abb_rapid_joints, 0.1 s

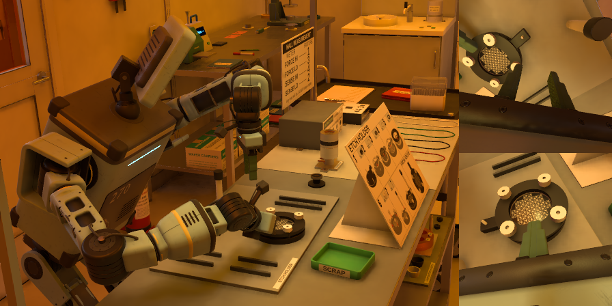R joints 102 38 -69 94 -71 53 -41, 572 -44 55, 10 82 -56, 99 -11 1, 0. L joints 148 23 -97 98 -65 90 -69, 472 66 154, 1 -1 -100, -61 79 -1, 42. Torso joints 354. Base. Camera 1175 -1488 832, -42 84 -34, 90 43 -5
T_ROB_R: MoveAbsJ [102.0,38.2,-69.0,93.8,-71.3,52.9,-40.8], vmax, fine, tool0;
T_ROB_R: g_MoveTo 0.0;
T_ROB_L: MoveAbsJ [147.9,23.0,-97.1,98.2,-65.3,89.8,-68.6], vmax, fine, tool0;
T_ROB_L: g_MoveTo 42.4;
Set_torso [354.4];
Set_base [0.0,0.0,0.0];

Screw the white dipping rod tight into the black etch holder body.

T_ROB_R: MoveAbsJ [102.0,37.9,-69.7,93.4,-71.8,53.3,-40.6], vmax, fine, tool0;
T_ROB_L: MoveAbsJ [154.6,25.7,-98.2,106.1,-58.9,88.3,-41.5], vmax, fine, tool0;
Set_base [0.1,0.0,0.0];
